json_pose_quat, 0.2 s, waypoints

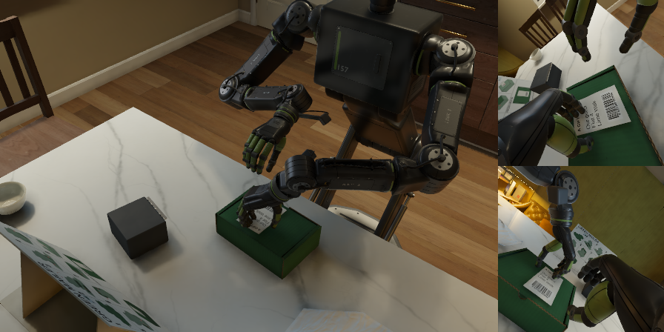R 426 -72 905, 54 5 -84, 84 7 54, 52, tips 15 13 124, 21 80 125, 4 80 125, -13 80 122, -28 82 109. L 528 4 841, -1 6 -100, -20 98 7, 44, tips 15 -18 124, 21 -76 125, 3 -78 126, -12 -75 122, -27 -77 109. Base. Camera 1212 498 1713, -61 -48 -64, -62 78 1
{"right": {"position": [0.426, -0.072, 0.905], "rotation": [0.189, 0.649, 0.707, 0.206], "gripper": 0.052, "thumb": [0.015, 0.013, 0.124], "index": [0.021, 0.080, 0.125], "middle": [0.004, 0.080, 0.125], "ring": [-0.013, 0.080, 0.122], "little": [-0.028, 0.082, 0.109]}, "left": {"position": [0.528, 0.004, 0.841], "rotation": [0.002, 0.100, -0.994, -0.033], "gripper": 0.044, "thumb": [0.015, -0.018, 0.124], "index": [0.021, -0.076, 0.125], "middle": [0.003, -0.078, 0.126], "ring": [-0.012, -0.075, 0.122], "little": [-0.027, -0.077, 0.109]}, "base": [0.000, 0.000, 0.000]}

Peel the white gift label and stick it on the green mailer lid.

{"right": {"position": [0.430, -0.114, 0.929], "rotation": [0.133, 0.655, 0.729, 0.148], "little": [-0.028, 0.083, 0.109]}, "left": {"position": [0.506, 0.005, 0.841], "rotation": [0.006, 0.096, -0.995, -0.040], "gripper": 0.046, "index": [0.021, -0.077, 0.125], "middle": [0.004, -0.083, 0.128], "little": [-0.027, -0.076, 0.109]}}
